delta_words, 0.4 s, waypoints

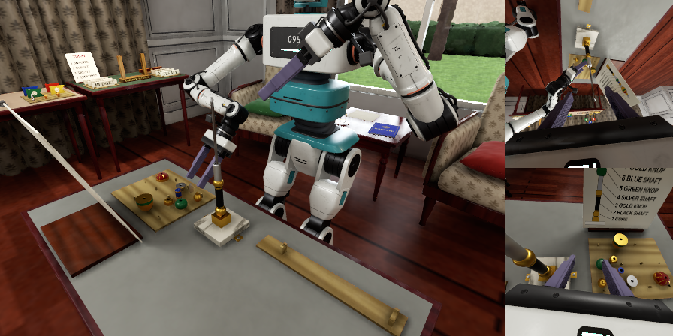R -192 478 803, -53 75 -40, -60 0 80, 66. L 43 153 671, -67 69 28, -38 0 -92, 80. Camera 604, -1 48 88, 100 1 0

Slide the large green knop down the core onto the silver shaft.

R left 58 down 70 away 20 cw 22 tipright 1
